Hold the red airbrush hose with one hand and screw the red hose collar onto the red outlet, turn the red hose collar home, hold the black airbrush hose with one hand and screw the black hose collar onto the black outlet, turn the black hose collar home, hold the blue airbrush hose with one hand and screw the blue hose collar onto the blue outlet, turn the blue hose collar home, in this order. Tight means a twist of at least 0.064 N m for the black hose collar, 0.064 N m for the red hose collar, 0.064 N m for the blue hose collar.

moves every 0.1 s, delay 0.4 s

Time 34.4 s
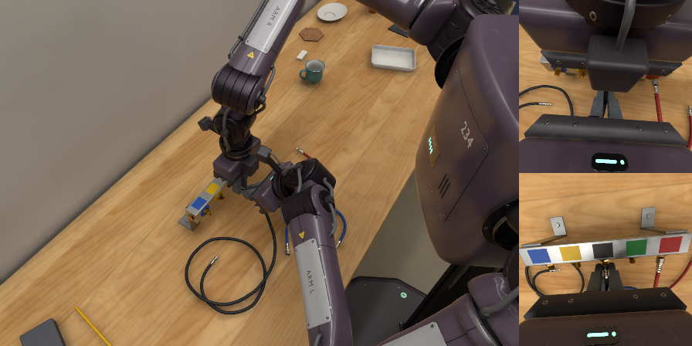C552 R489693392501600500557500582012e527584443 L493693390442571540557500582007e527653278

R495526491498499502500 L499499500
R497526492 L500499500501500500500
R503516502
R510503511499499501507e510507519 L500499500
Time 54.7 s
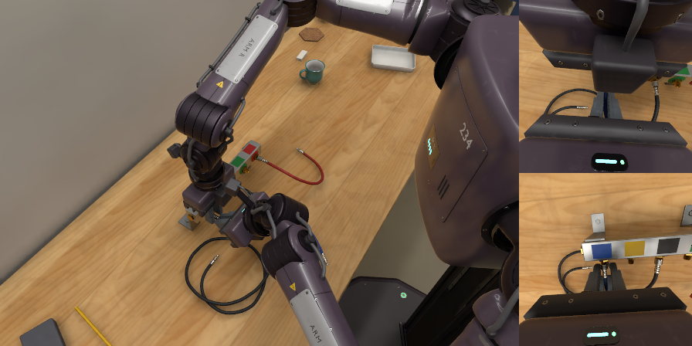C552 R474693372500600501557499582019e517594424 L479693370441571540557500582007e540659264

R503516503
R514504518
R511488515
R507477509
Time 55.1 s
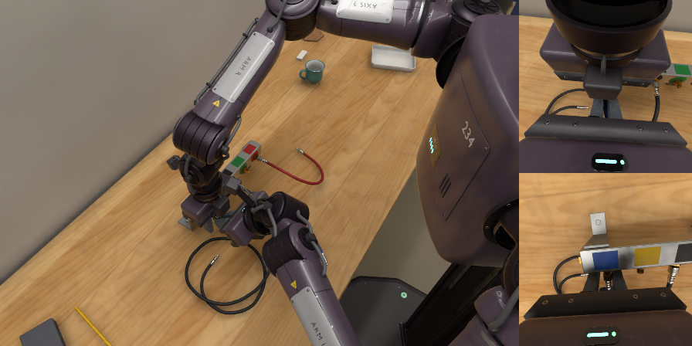C552 R473703371501600500557500582033e515600421 L479693370441571539556501583007e540659264

R506472509501500500500
R505472507
R500483501501501499507
R496493495
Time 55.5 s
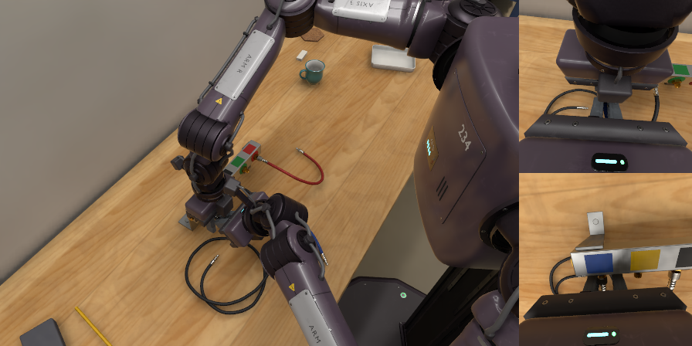C552 R475700374500600500557500582019e517597427 L479693370442570541557499582007e540659264

R496498494
L500500501
hold
hold
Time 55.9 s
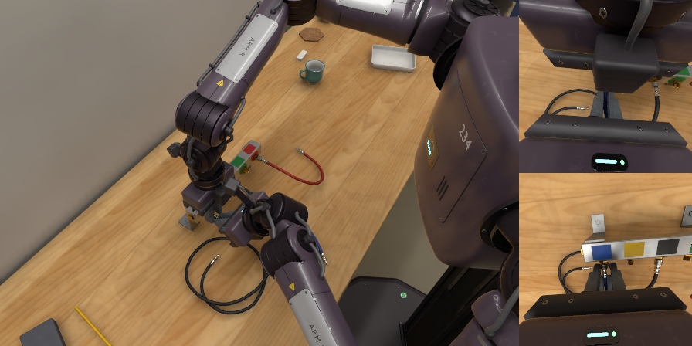C552 R474692373500600500557500582017e517594426 L478693371442571540557500582007e540659264

hold
R500500498
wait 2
R499508497
R498516495
R498519495
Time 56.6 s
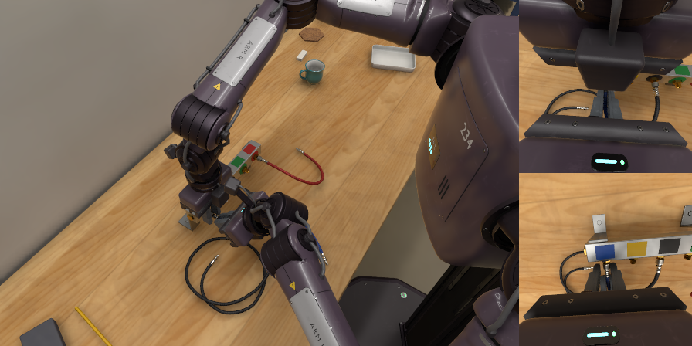C552 R474692373501600501557499582017e517594425 L478693371442571540557500582007e540659264

R498518495e497509495
R498518495e498509493
R499518496499499501500e498511495
R502511501e500506502
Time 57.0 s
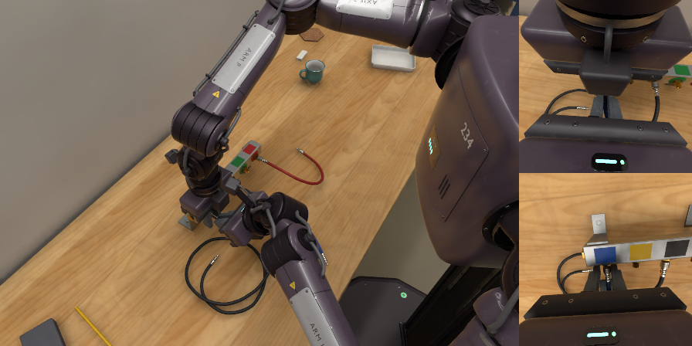C552 R474698373501600501558498582018e516597423 L478693371441571540557500582007e540659264

R506504507
R506493507
R504484504
R503480503
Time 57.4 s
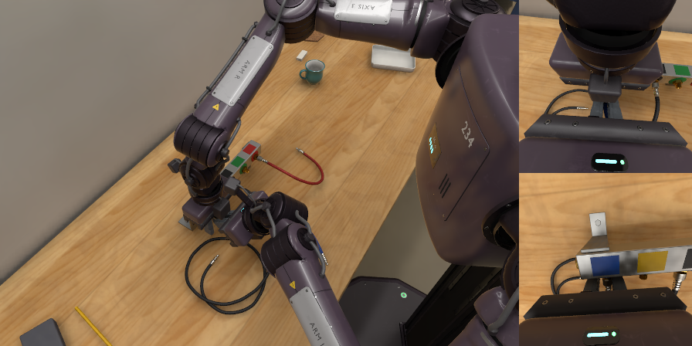C552 R474704373500600500557500582017e516600423 L478693371442571540557500583007e540659264

R503480503
R503477503
R502479503
R498487498
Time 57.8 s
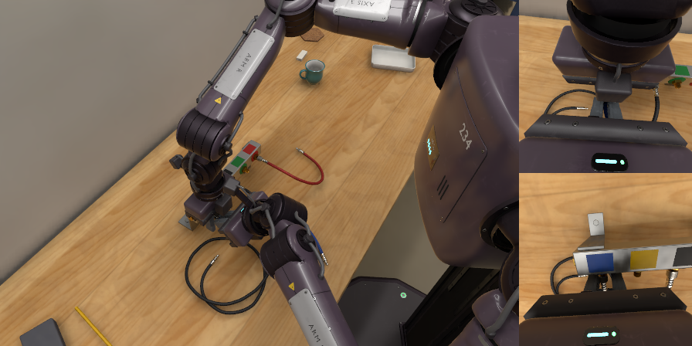C552 R475700374500600500556500583018e517597426 L478693371442571541557500582007e540659264

R495496493
R496506493
R498515496
R499519497
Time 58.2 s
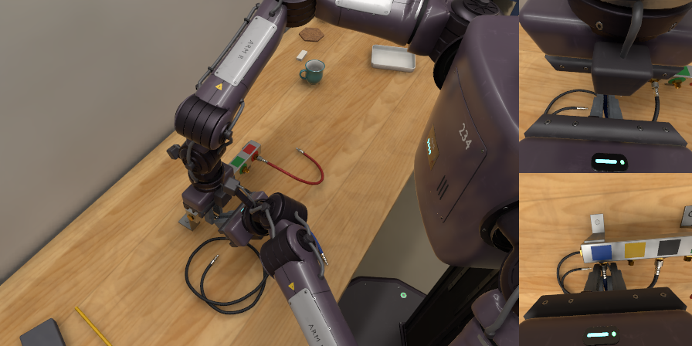C552 R475693374500600501557499582017e517593426 L478693371442571540557500582007e540659264

R499520496
R499521496
R500518497
R503512502
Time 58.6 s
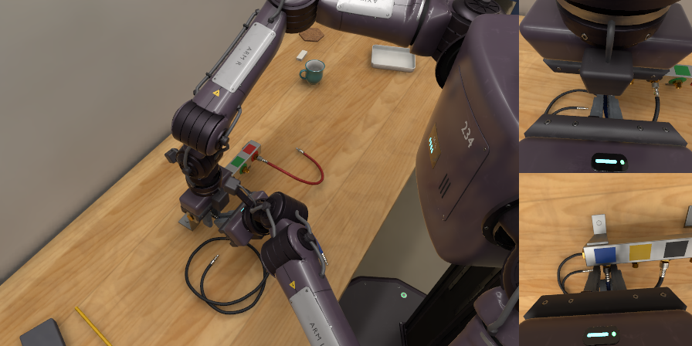C552 R474697373501600501557498582018e516596423 L478693371441571540556500583007e539659264

R507503507
R506494507
R503484504e501488505
R503480503
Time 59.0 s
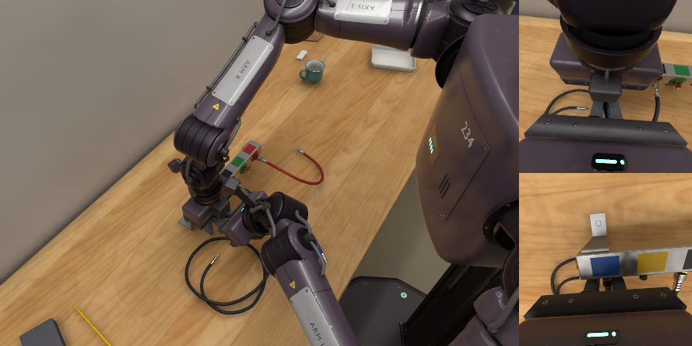C552 R474704373500600500557500582017e516600423 L478693371442571540557500583007e540659264

R503477503
R503477503
R502480503
R502499501500500500500 L502499501500500500500
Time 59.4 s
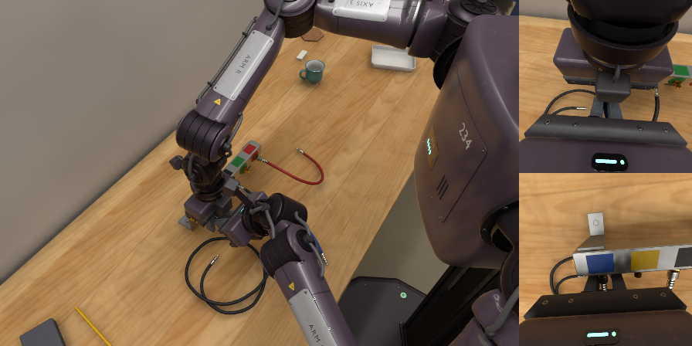C552 R475700374500600500557500582018e517597426 L478693371442570541557500582007e540658264

hold
hold
hold
hold
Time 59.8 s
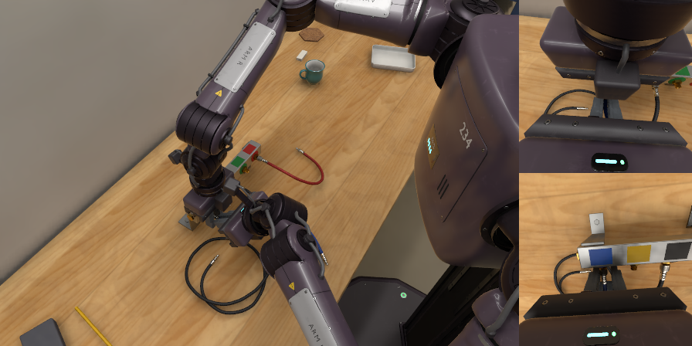C552 R475697374500600500556500583017e517596426 L478693371442571540557500582007e540658264

R501498501 L501499501
R500496501
R500492501
R500490501
R501490501
R501492501
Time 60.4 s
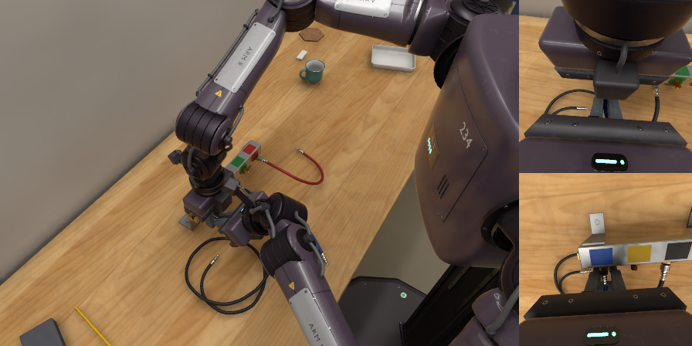C552 R475697374500600500557500582017e517595426 L478693371442571540557500582007e540658264

hold
R501498500
R501499500500501500483
L501500501
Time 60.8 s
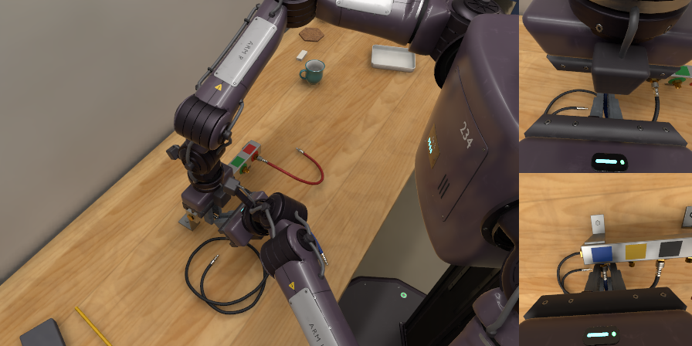C552 R475693374500600500557500583017e517593426 L478693371442571540557500582007e540658264

hold
hold
hold
hold
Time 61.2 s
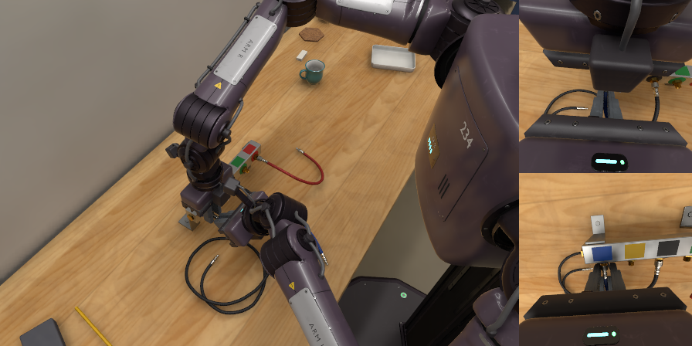C552 R474693374500600500557500582017e517593426 L478693371442571540557500582007e540658264

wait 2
R502500501494500505500
R502500501487499509500
R501500501484499510500
R502499501484500510500
R501499501484501511500
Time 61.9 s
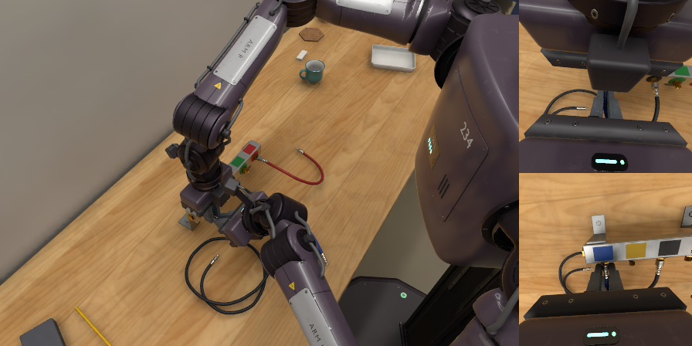C552 R474693373499600499557501582012e518594430 L478693371442570541557500582007e540658264

R501499501484500511500
R502499501485500510500
R502499501486500509515 L501500501499501500518
R502499501491500506513
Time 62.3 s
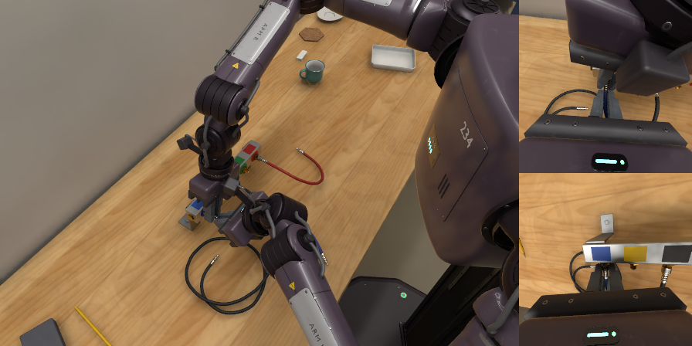C552 R474693373483595475554530578012e528598448 L478693371442570541557500582007e540658264

L501500501500500500500
hold
hold
hold
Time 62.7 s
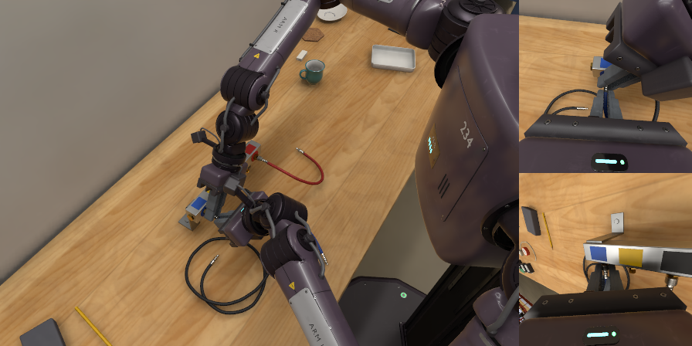C552 R474692373469584455548555569012e538604459 L478693371442571540557500582007e540658264

hold
L501499499
hold
hold
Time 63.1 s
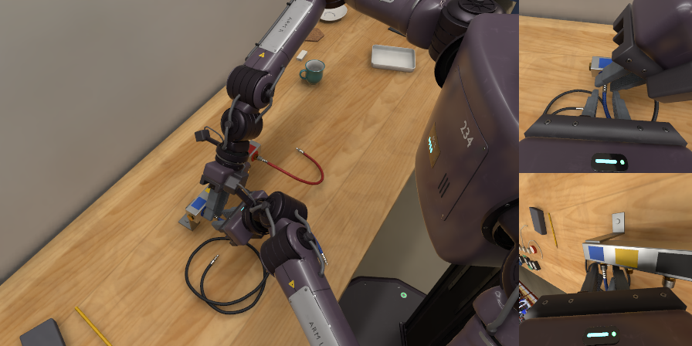C552 R474693373468583455547555568025e539604459 L478693371442571540557500582025e539658264

hold
hold
hold
R501500498 L501499498
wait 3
R504488504e502491503 L507489494500500500505
R507476509501500501511 L514477488
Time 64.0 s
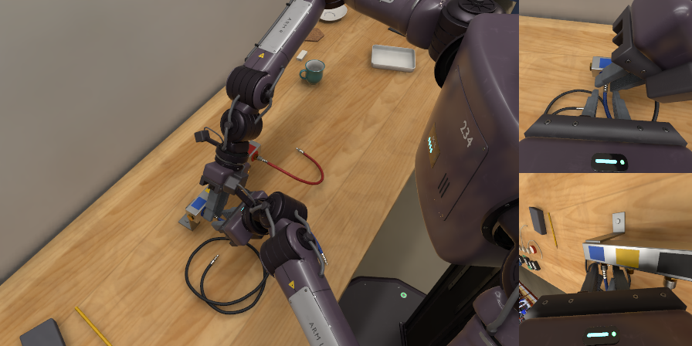C552 R474693373468583455547555569025e538604459 L478693371442571540557500582025e540658264

R511466514503501504500 L512468479
R516463518505503508500 L505464469
R517462522509505513500 L493467462500500500500
R517465523511506516500 L484473461
R512475518509505513500 L484482469
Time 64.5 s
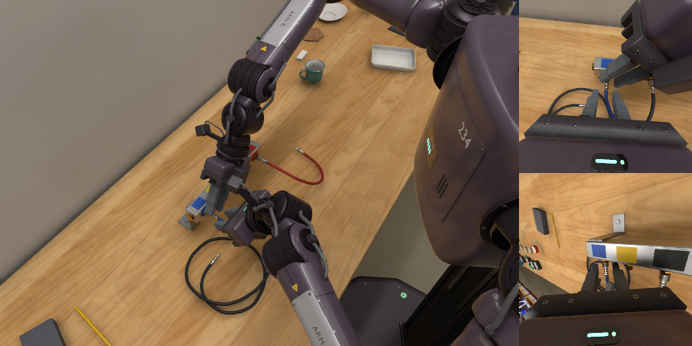C552 R476686376467583456547555569025e543599463 L482686367442571540557500582030e544661262

R508485511506503508500 L489489480
R504493505504502504500 L494495490
L499498496
R501499499
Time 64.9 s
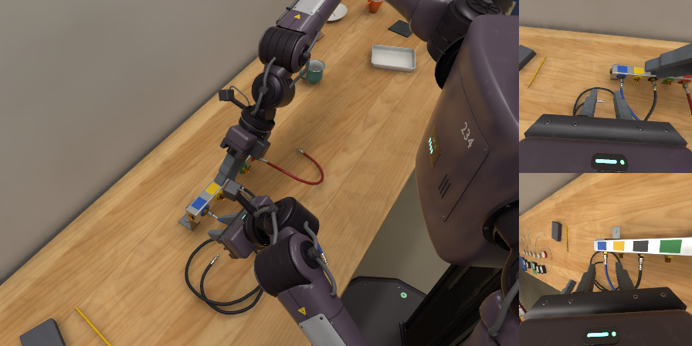C552 R483670385448580469541555573036e556595470 L478673352442570541557500582030e549665265

hold
hold
hold
hold
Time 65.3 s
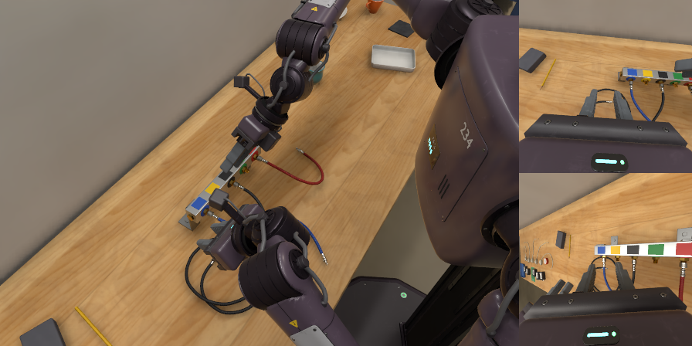C552 R484668387443578474540553574036e556594471 L475671348442571541557500582030e548664265

hold
hold
hold
hold
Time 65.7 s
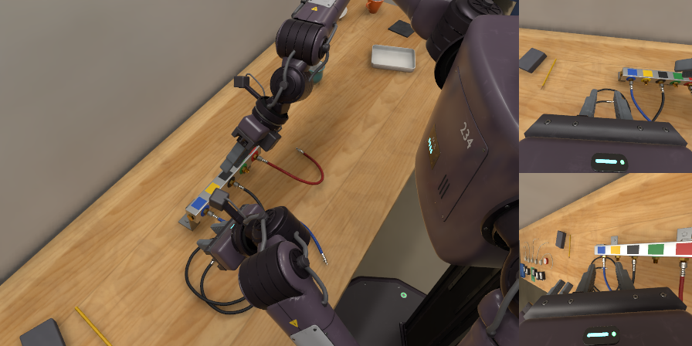C552 R484668387443578474540553574036e556594471 L476671348442571540557500582030e548664265

hold
hold
hold
hold
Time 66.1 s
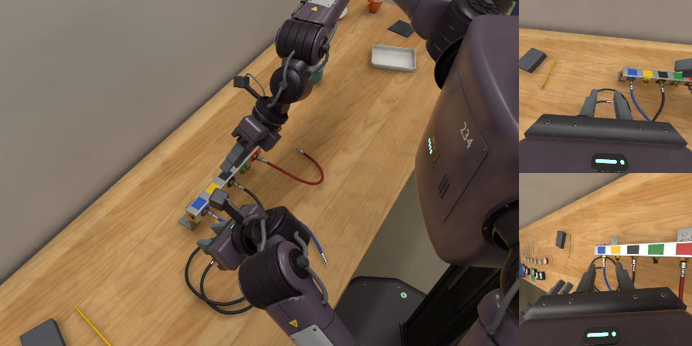C552 R484668387443578474540553574036e556594471 L475671348442571540557500582030e548664265

done
